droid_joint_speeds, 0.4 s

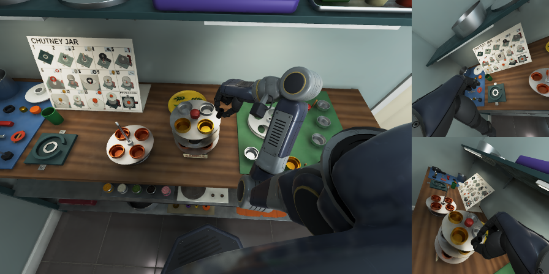R joints 5 22 26 124 41 -112 -30, 425 -214 226, 17 24 -96, 87 43 26, 5, tips 15 33 125, 16 60 126, 7 45 65, -10 43 57, -21 41 52. L joints 69 88 -48 94 76 -97 19, 485 367 394, 0 0 -100, -100 0 0, 96, tips 15 12 123, 21 -106 124, 4 -106 125, -13 -107 122, -28 -104 102. Torso joints 648. Base. Head -22 57. Camera 98 -26 656, 50 -21 -84, -38 -92 0

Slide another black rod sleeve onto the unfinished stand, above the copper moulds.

[-0.62, 0.05, -0.37, -0.01, -0.45, 0.23, 0.42, 1.00, 0.000, 0.000, 0.000, 0.000, 0.000, 0.000, 0.000, 0.000, 0.000, 0.000, 0.000, 0.000, 0.000, 0.000, 0.000, 0.00, 0.00, 0.00, 0.00, 0.00, 0.00, 0.00, 0.00, 0.000, 0.000, 0.000, 0.000, 0.000, 0.000, 0.000, 0.000, 0.000, 0.000, 0.000, 0.000, 0.000, 0.000, 0.000, 0.000, 0.000, 0.000, 0.000, 0.00, 0.00]
